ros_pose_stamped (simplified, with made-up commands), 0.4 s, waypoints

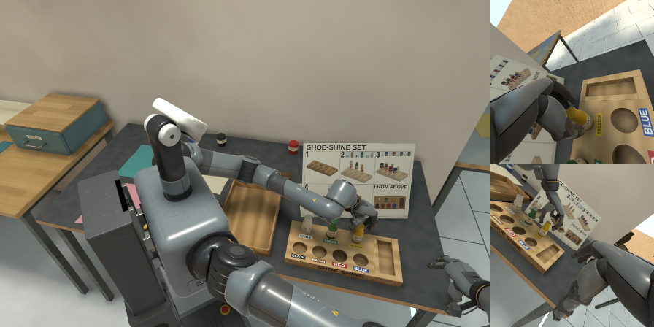R 614 -415 175, 9 15 -98, 51 84 17, 96, tips 17 -13 122, 29 106 123, 6 107 125, -18 107 121. L 610 -129 108, -1 -2 -100, -99 12 1, 44, tips 16 -16 124, 26 -78 125, 6 -77 125, -13 -40 66. Base. Camera -25 -545 994, 33 68 -66, 89 -46 -3
right_pose: {position: {x: 0.6141, y: -0.4150, z: 0.1754}, orientation: {x: 0.270, y: 0.959, z: 0.084, w: 0.025}}
right_gripper: {position: 0.0960}
right_thumb: {thumb_x: 0.0169, thumb_y: -0.0127, thumb_z: 0.1219}
right_index: {index_x: 0.0291, index_y: 0.1060, index_z: 0.1235}
right_middle: {middle_x: 0.0056, middle_y: 0.1070, middle_z: 0.1246}
right_ring: {ring_x: -0.0180, ring_y: 0.1068, ring_z: 0.1211}
left_pose: {position: {x: 0.6097, y: -0.1290, z: 0.1082}, orientation: {x: 0.663, y: -0.749, z: 0.002, w: 0.010}}
left_gripper: {position: 0.0443}
left_thumb: {thumb_x: 0.0164, thumb_y: -0.0164, thumb_z: 0.1241}
left_index: {index_x: 0.0263, index_y: -0.0776, index_z: 0.1252}
left_middle: {middle_x: 0.0056, middle_y: -0.0769, middle_z: 0.1248}
left_ring: {ring_x: -0.0131, ring_y: -0.0400, ring_z: 0.0665}
base: {forward: 0.0000, left: 0.0000, turn_left: 0.000}

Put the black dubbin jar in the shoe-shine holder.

right_pose: {position: {x: 0.6138, y: -0.4151, z: 0.1755}, orientation: {x: 0.270, y: 0.959, z: 0.083, w: 0.025}}
right_thumb: {thumb_x: 0.0168, thumb_y: -0.0127, thumb_z: 0.1219}
left_pose: {position: {x: 0.6097, y: -0.1290, z: 0.1332}, orientation: {x: 0.663, y: -0.749, z: 0.000, w: 0.004}}
left_gripper: {position: 0.0447}
left_thumb: {thumb_x: 0.0164, thumb_y: -0.0154, thumb_z: 0.1241}
left_index: {index_x: 0.0262, index_y: -0.0777, index_z: 0.1252}
left_ring: {ring_x: -0.0132, ring_y: -0.0401, ring_z: 0.0667}
